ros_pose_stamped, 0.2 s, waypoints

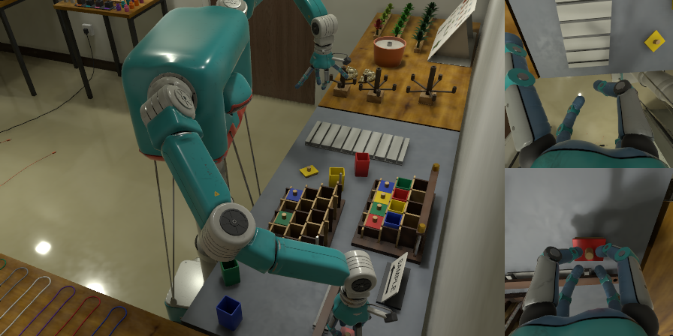R 474 -465 42, -2 -2 -100, -87 -49 3, 30, tips 0 -21 123, 22 0 123, 0 22 123, -21 0 123. L 325 385 229, -1 0 -100, 48 -88 0, 23, tips 0 18 123, 96 0 108, 0 -18 123, -92 0 112. Base. Camera 434 -1110 1045, -19 76 -62, 98 21 -5
right_pose: {position: {x: 0.4742, y: -0.4651, z: 0.0419}, orientation: {x: 0.864, y: -0.503, z: -0.005, w: 0.013}}
right_gripper: {position: 0.0297}
right_thumb: {thumb_x: 0.0000, thumb_y: -0.0213, thumb_z: 0.1229}
right_index: {index_x: 0.0222, index_y: 0.0000, index_z: 0.1231}
right_middle: {middle_x: 0.0000, middle_y: 0.0218, middle_z: 0.1229}
right_ring: {ring_x: -0.0213, ring_y: 0.0000, ring_z: 0.1234}
left_pose: {position: {x: 0.3253, y: 0.3854, z: 0.2294}, orientation: {x: -0.969, y: -0.246, z: 0.004, w: 0.001}}
left_gripper: {position: 0.0230}
left_thumb: {thumb_x: 0.0000, thumb_y: 0.0182, thumb_z: 0.1229}
left_index: {index_x: 0.0962, index_y: 0.0000, index_z: 0.1083}
left_middle: {middle_x: 0.0000, middle_y: -0.0182, middle_z: 0.1235}
left_ring: {ring_x: -0.0922, ring_y: 0.0000, ring_z: 0.1120}
base: {forward: 0.0000, left: 0.0000, turn_left: 0.000}

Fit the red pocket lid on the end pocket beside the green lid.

right_pose: {position: {x: 0.4744, y: -0.4639, z: 0.0299}, orientation: {x: 0.866, y: -0.499, z: -0.004, w: 0.014}}
right_gripper: {position: 0.0296}
right_thumb: {thumb_x: 0.0000, thumb_y: -0.0211, thumb_z: 0.1231}
right_index: {index_x: 0.0226, index_y: 0.0000, index_z: 0.1231}
right_middle: {middle_x: 0.0000, middle_y: 0.0212, middle_z: 0.1229}
right_ring: {ring_x: -0.0214, ring_y: 0.0000, ring_z: 0.1233}
left_pose: {position: {x: 0.3253, y: 0.3855, z: 0.2294}, orientation: {x: -0.969, y: -0.246, z: 0.004, w: 0.001}}
left_gripper: {position: 0.0227}
left_index: {index_x: 0.0964, index_y: 0.0000, index_z: 0.1081}
left_middle: {middle_x: 0.0000, middle_y: -0.0183, middle_z: 0.1234}
left_ring: {ring_x: -0.0956, ring_y: 0.0000, ring_z: 0.1089}
